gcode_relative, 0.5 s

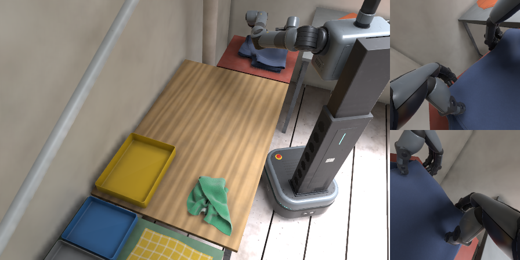R 642 72 69, -4 0 -100, 99 -13 -4, 53, tips 17 12 124, 27 81 125, 6 82 124, -16 81 121. L 730 225 71, -3 1 -100, -84 55 4, 53, tips 17 -12 124, 27 -82 124, 6 -81 125, -16 -81 121. Base. Camera -1061 894 1234, 65 -9 -75, -14 -99 0

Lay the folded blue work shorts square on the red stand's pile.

T1 G91 G1 X6.5 Y-0.7 Z0.8 A0.0 B0.0 C0.0 S52.8
T2 G91 G1 X5.2 Y-3.3 Z0.2 A0.0 B0.0 C0.0 S52.2
T2 M100 (thumb) 0.2 -1.0 -0.1
